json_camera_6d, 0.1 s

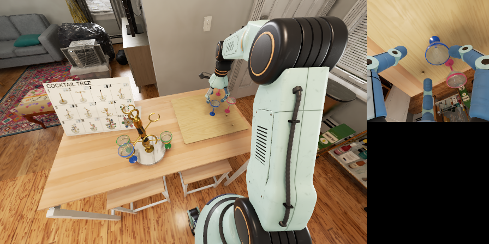R 173 -136 730, -1 61 79, 78 -49 39, 75, tips 0 -46 146, 40 22 146, -39 23 147. Base. Head -16 52. Camera 1550, 0 -62 -79
{"arm": {"position": [0.173, -0.136, 0.730], "rotation": [-0.624, -0.623, 0.471, 0.781, -0.488, 0.390], "gripper": 0.075, "thumb": [0.000, -0.046, 0.146], "index": [0.040, 0.022, 0.146], "middle": [-0.039, 0.023, 0.147]}, "base": [0.000, 0.000, 0.000], "head": [-0.278, 0.908]}

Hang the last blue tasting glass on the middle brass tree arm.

{"arm": {"position": [0.192, -0.139, 0.750], "rotation": [-0.583, -0.649, 0.489, 0.813, -0.463, 0.355], "gripper": 0.075, "thumb": [0.000, -0.046, 0.147], "index": [0.040, 0.022, 0.146], "middle": [-0.039, 0.023, 0.147]}, "base": [0.000, 0.000, 0.000], "head": [-0.278, 0.908]}
